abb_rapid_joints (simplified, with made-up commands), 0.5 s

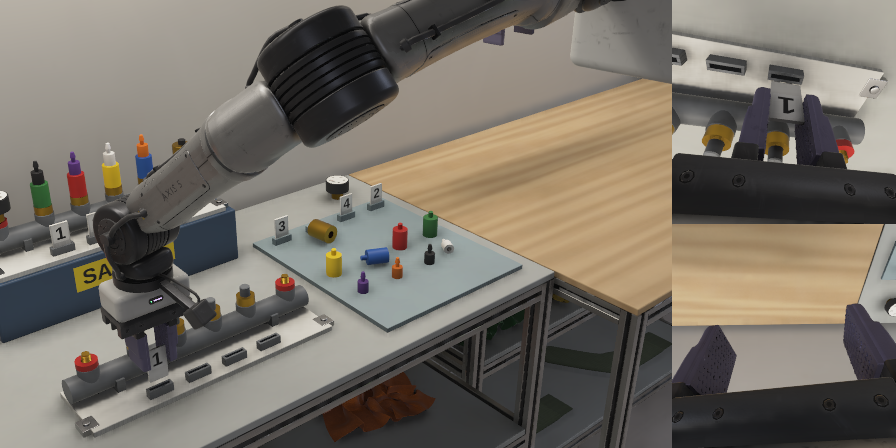R joints 72 52 -78 132 80 -95 78, 380 -202 1057, 0 0 -100, 0 100 0, 94. L joints 31 81 -71 77 91 -51 -15, 343 655 828, 0 0 -100, 17 99 0, 25. Torso joints 421. Base. Camera -408 1152 1428, 60 -67 -44, -75 -66 -1
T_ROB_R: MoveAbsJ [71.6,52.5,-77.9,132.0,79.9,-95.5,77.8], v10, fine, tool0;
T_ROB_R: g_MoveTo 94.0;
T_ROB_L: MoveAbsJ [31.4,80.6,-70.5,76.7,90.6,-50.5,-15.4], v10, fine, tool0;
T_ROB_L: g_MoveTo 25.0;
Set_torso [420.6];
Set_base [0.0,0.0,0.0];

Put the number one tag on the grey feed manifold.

T_ROB_L: MoveAbsJ [31.0,79.9,-70.6,75.7,90.6,-49.9,-15.7], v20, fine, tool0;
T_ROB_L: g_MoveTo 0.1;
Set_base [0.0,-0.1,0.0];
